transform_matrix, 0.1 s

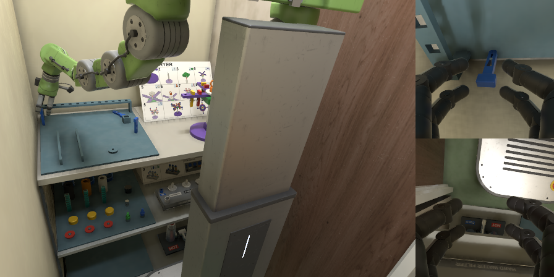R 215 -185 610, -21 0 -98, -17 99 3, 50, tips 18 -33 147, 18 33 147, -18 33 147, -18 -33 147. L 691 478 933, 24 27 -93, -96 19 -19, 37, tips 18 27 146, 18 -26 147, -18 -27 147, -18 27 146. Base. Camera -535 403 1469, 74 -46 -49, -46 -88 13
right matrix: -0.963 -0.168 -0.209 0.215 -0.171 0.985 -0.003 -0.185 0.206 0.033 -0.978 0.610; gripper: 0.050; thumb: 0.018 -0.033 0.147; index: 0.018 0.033 0.147; middle: -0.018 0.033 0.147; ring: -0.018 -0.033 0.147
left matrix: -0.122 -0.963 0.239 0.691 -0.945 0.187 0.270 0.478 -0.305 -0.193 -0.933 0.933; gripper: 0.037; thumb: 0.018 0.027 0.146; index: 0.018 -0.026 0.147; middle: -0.018 -0.027 0.147; ring: -0.018 0.027 0.146
base: 0.000 0.000 0.000

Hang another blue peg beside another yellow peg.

right matrix: -0.964 -0.168 -0.208 0.215 -0.171 0.985 -0.003 -0.185 0.206 0.033 -0.978 0.610; ring: -0.018 -0.034 0.147
left matrix: -0.122 -0.963 0.242 0.691 -0.944 0.188 0.270 0.479 -0.305 -0.195 -0.932 0.918; gripper: 0.038; index: 0.018 -0.027 0.147; ring: -0.018 0.027 0.147
